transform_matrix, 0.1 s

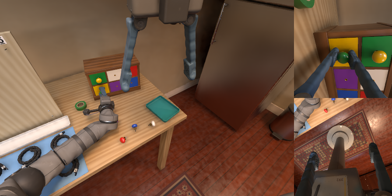R 327 -94 1255, 0 0 -100, 5 -100 0, 124. L 766 100 870, 98 14 -12, 15 -22 96, 22. Camera 100 -18 1430, 70 -16 -70, -22 -98 0
right matrix: 0.999 0.047 -0.001 0.327 0.047 -0.999 0.001 -0.094 -0.001 -0.001 -1.000 1.255; gripper: 0.124
left matrix: -0.108 0.147 0.983 0.766 0.965 -0.223 0.139 0.100 0.240 0.964 -0.118 0.870; gripper: 0.022

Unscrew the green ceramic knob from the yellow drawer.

right matrix: 0.999 0.047 0.000 0.327 0.047 -0.999 0.000 -0.094 0.000 0.000 -1.000 1.255
left matrix: -0.137 0.125 0.983 0.765 0.990 -0.021 0.141 0.098 0.038 0.992 -0.121 0.871; gripper: 0.034
